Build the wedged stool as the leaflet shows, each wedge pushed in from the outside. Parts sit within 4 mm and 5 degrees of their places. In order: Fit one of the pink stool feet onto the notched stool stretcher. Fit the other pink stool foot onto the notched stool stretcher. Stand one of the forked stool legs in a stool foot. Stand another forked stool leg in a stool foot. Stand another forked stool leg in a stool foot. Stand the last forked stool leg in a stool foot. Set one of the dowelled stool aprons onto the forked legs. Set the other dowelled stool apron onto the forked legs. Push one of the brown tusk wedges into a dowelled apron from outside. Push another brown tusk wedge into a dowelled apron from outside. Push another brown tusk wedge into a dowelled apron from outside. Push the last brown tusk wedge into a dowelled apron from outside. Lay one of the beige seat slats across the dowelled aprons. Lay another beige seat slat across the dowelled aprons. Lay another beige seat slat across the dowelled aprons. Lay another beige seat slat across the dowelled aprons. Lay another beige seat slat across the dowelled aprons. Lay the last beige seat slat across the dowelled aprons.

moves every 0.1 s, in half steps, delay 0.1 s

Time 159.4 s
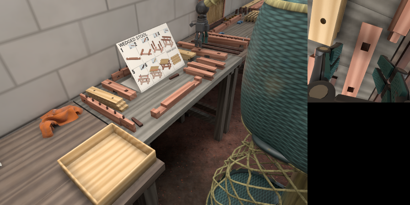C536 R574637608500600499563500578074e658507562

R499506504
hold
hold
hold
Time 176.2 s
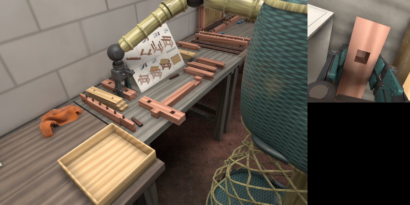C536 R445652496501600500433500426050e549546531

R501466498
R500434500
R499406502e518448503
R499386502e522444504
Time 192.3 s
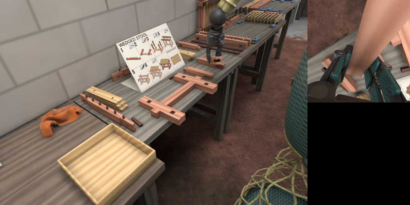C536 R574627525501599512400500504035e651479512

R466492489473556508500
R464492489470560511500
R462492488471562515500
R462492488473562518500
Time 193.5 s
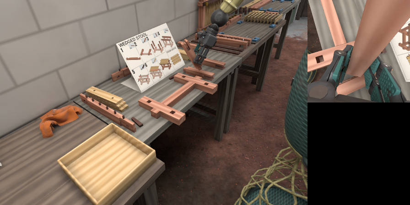C536 R547623518442581497494500600035e654483516

R461502492506564533500
R463502492508564531500
R466506495513564530500
R470510496516560527500
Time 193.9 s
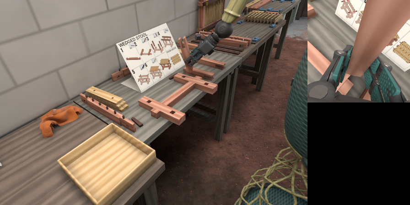C536 R538624517431565532542500591035e626477499

R477518494515550522500
R483522494514538516500
R490520497510522509500
R495516497505510503500
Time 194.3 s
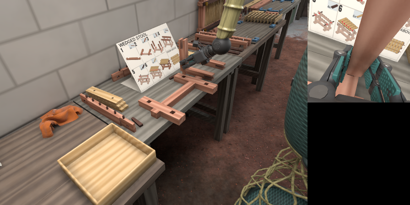C536 R534629517437553556566500575035e604483489

hold
hold
hold
R500500500
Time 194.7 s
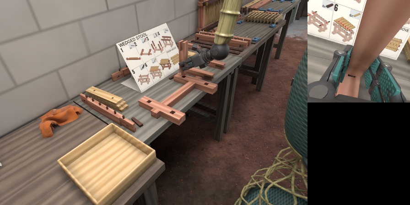C536 R534630516437552558567499574035e602484489

hold
R500502500
R501504498499498502500
R501506498
R502510501500500500500
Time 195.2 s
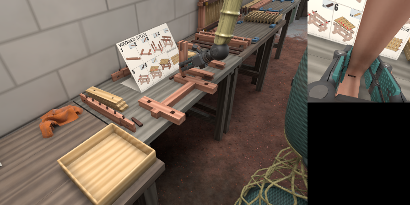C536 R534631516436552557567500574035e602486490

R500514500
R499514498
hold
hold
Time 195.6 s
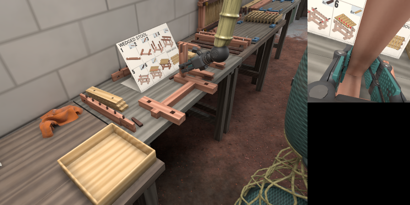C536 R534634516437552557567500574035e600488491

hold
hold
R500510500
R500520500
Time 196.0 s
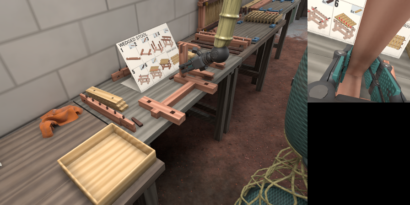C536 R534634516437552557567500574035e600488491

R500522500
R500516500
R501508498
hold
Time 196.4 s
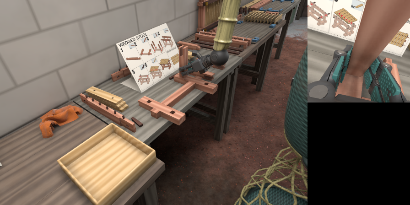C536 R534638516437552557567500574036e598492493

hold
R500500500500500500526
hold
hold
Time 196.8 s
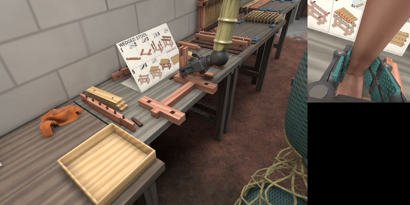C536 R534638516437552557567500574061e598492493

hold
hold
hold
R505496495
R511492490
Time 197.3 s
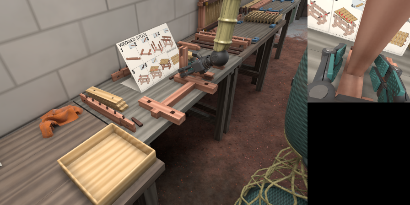C536 R535638516437552557567500574062e598492493

R522484481
R530476471
R538468464500498500500
R544466460498496499500
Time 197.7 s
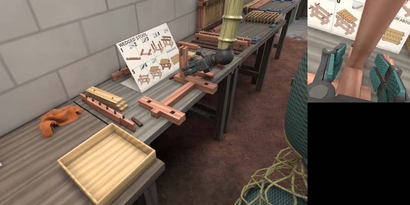C536 R541633510436552557567500575062e601486490

R545472462495486495500
R546482466493472488500
R544492472489454480500e600462536
R546500475486440474500e630466555
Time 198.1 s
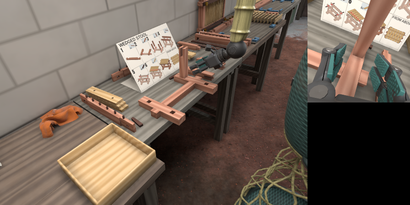C536 R551629503431560541550499587062e616478493

R547504479488432468500e642476560
R546506481491428465500e643490562
R543506486494426461500
R541506492499426463500
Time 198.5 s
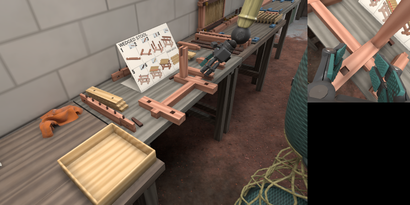C536 R562630498441581497493499600062e644475506

R539506500506426462500
R533506507510428463500
R526506513515428465500
R520508520519428468500
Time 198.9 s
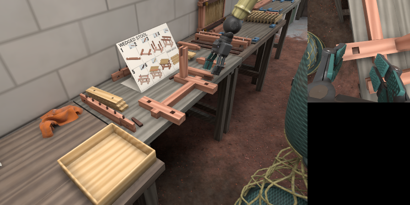C536 R568631499467593481447498585062e661484518

R512508526524428471500
R505508530527428474500
R496506538530426479500
R490508547534426482500
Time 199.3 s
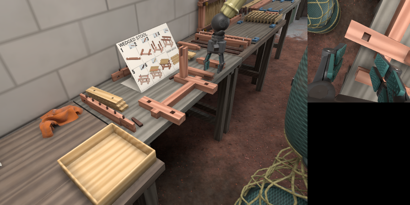C536 R570633506494599490410499544062e653486518

R482510553537428487500
R475508557539428494500
R467508562538428497500
R464508565536430503500e442482462
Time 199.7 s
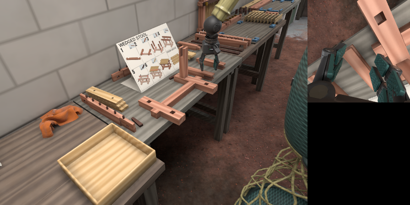C536 R563635520497598519401500484062e638482510

R463508563533436509500e453486467
R462506558530442512500e453486465
R463506554526444511500e463494476
R465506549524448512500e500516515
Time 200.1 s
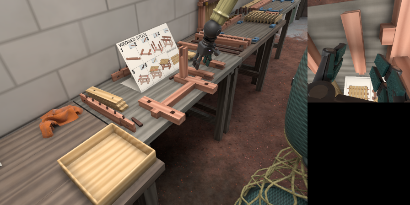C536 R556636531480592533415500448062e629480504

R467506547521454516500e545540557
R473506540515462514500e561546568
R482504528510474511500
R488502513507486506500
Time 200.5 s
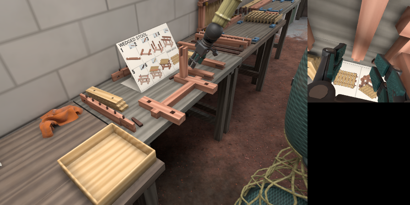C536 R551637539462586535433500426062e638488515

hold
hold
hold
R500508500
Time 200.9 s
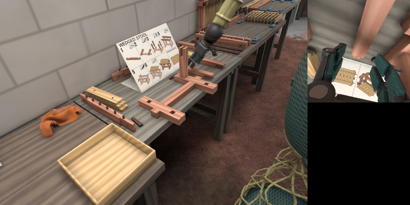C536 R550637540461585535434501425062e639489517

R500518500
R499534502
R500546500
R500546500
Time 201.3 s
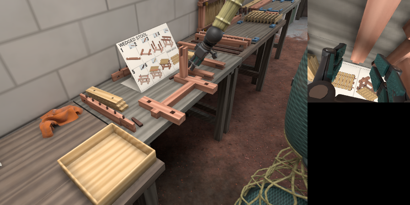C536 R550644540461585535434501425062e639496521

R499540498
R501526498
R500514500
R500506500
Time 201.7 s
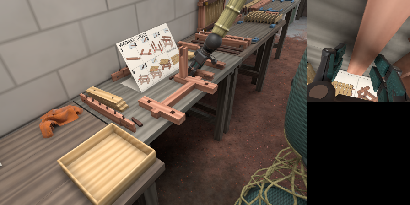C536 R550651540461585535434501425062e638502525

hold
hold
R501498498500500500460
R501498498500500500460
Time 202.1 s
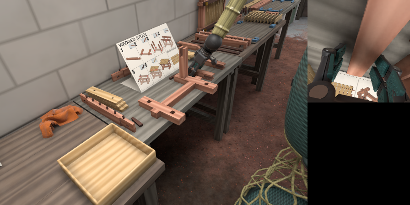C536 R550651540461585535434501425054e638502526

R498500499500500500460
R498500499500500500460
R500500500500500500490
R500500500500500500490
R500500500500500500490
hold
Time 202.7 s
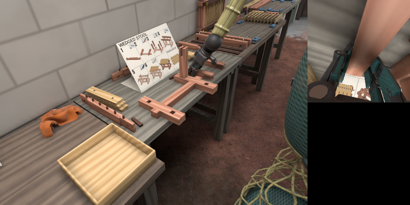C536 R550651540461585535434500425035e639502526

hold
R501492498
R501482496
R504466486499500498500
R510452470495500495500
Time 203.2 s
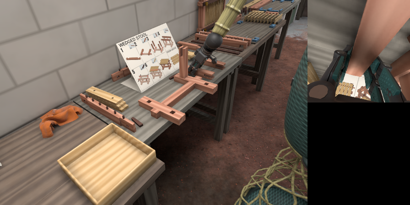C536 R550647539461585534434500425035e639498523

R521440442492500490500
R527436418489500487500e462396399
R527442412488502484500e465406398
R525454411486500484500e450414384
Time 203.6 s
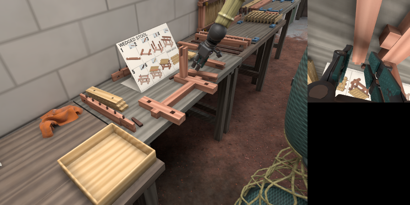C536 R555634524468590528434500425029e634479505

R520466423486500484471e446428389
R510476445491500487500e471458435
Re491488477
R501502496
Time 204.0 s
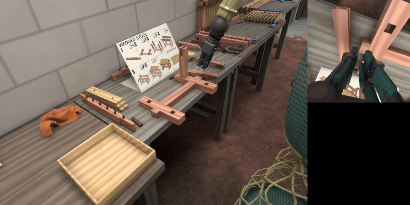C536 R558629512476594523434501425000e628469490

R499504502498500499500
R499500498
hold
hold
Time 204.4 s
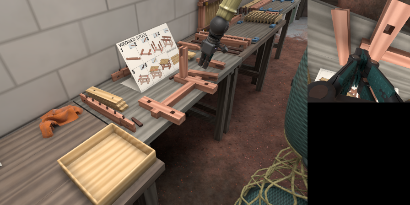C536 R558629512476595522434501425000e628469491

R512504501503494503500e518504517
R522508504506488508540
R518514519509484513540e573540583
R504520538512482518540e582558598
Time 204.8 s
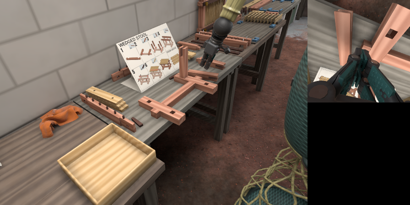C536 R561631515467591524441501419029e637473501

R485524556512482518533e574570598
R461524570511482515500e550574585
R453522570507486512500e525564562
R463518554504492507500e509544537
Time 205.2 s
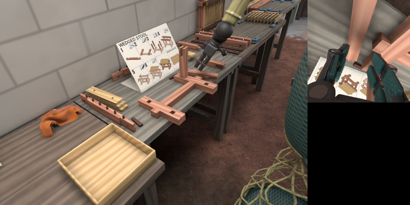C536 R554637529456586525451500413049e647487518

R478510529503496505500
R491502510
hold
R498498499
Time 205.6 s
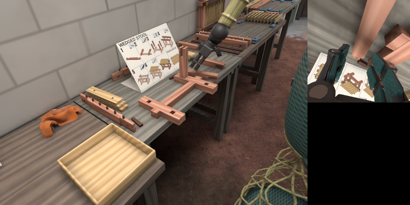C536 R552638532454585526452500412049e648491521

hold
hold
R500506500
R500516500
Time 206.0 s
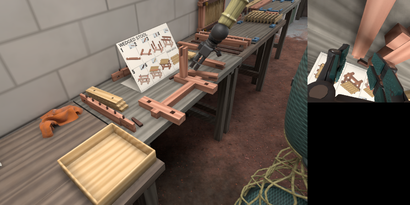C536 R552639532454585526452500412049e648492521

R500534500
R501546498
R501548498500498500500
R501540498
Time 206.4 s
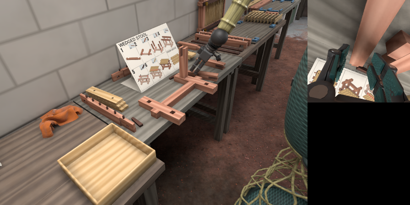C536 R552648532454585525453501412049e647501527

R501526498
R498514499
R498506499
hold
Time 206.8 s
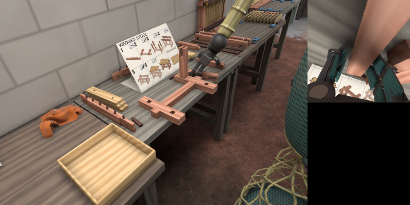C536 R552651532454585525453500412049e647505530

hold
R500498500502500501460
R500498500500500500460
R501500498500500500460
R500500500500500500490
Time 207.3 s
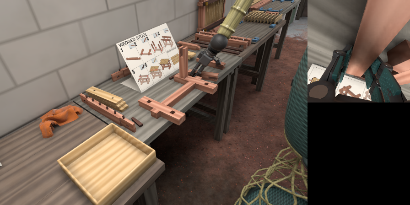C536 R552651532454585525453501412035e648505530

R501500498500500500490
R500500500500500500490
hold
hold
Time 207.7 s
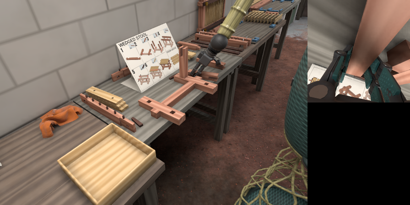C536 R552651532453585525453501412035e648505530

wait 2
R501492498
R500480500
R498458499501502498500
R499438498499506496500
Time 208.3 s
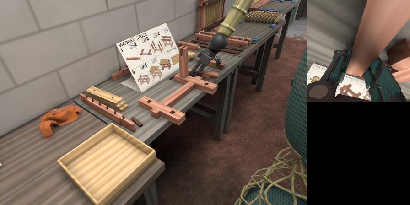C536 R552647532454585526452501412035e648501527

R499426498496516493500e477414436
R497422497494524490500e475416429
R497424497492528490500e472420425
R495426497490532489500e484434436
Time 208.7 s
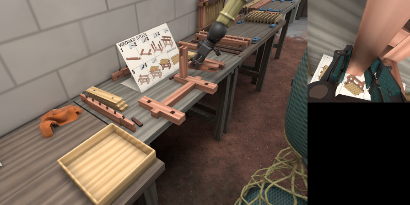C536 R551630531463588529439500421035e644483513

R493428496490534489500e510462468
R495432497490532489500e537492501
R497426497487538488500e549504517
R495402495481550487500e540494504
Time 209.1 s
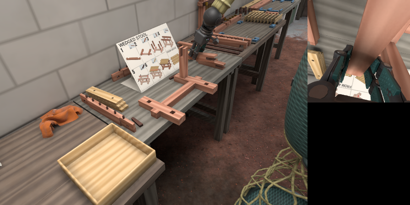C536 R551615531478593529420500439035e650479511

R492388492475560485500e523484491
R489398487471564486500e509488490
R489422487470566490500e498496493
R490448489469568494500e496504501
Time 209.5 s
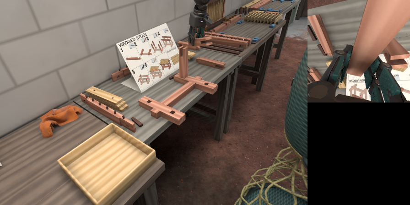C536 R549595528496598517403500475035e653476509

R490466489469568498500
R490476489470566503500
R489480487472562505500
R490484489473558509500
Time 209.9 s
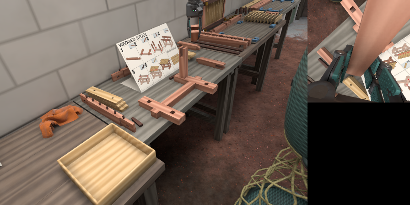C536 R547588525499600495403500525035e654477510

R492486492479550509500
R494488492485536509500
R495492495490522506500
R497496497
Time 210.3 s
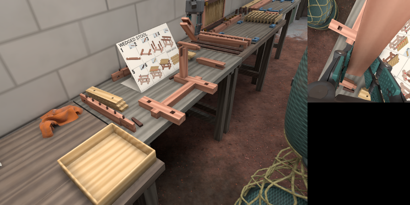C536 R545586523489598482417501555035e658478512

hold
hold
hold
hold
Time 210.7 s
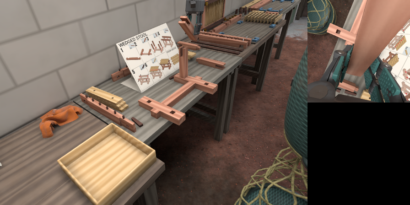C536 R545585523488598481418501557035e658478512

hold
R500498500 B494500500
B481500500
B466500500
B454500500
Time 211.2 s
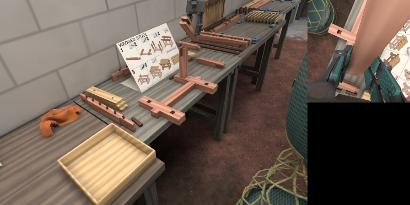C536 R549586520489597481418502557035e664478507

B447500500
B445500500
B448500500
B455500500
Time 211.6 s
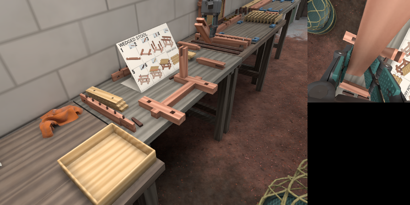C536 R566585503488598481418501557035e680478490

B467500500
B482500500
hold
hold
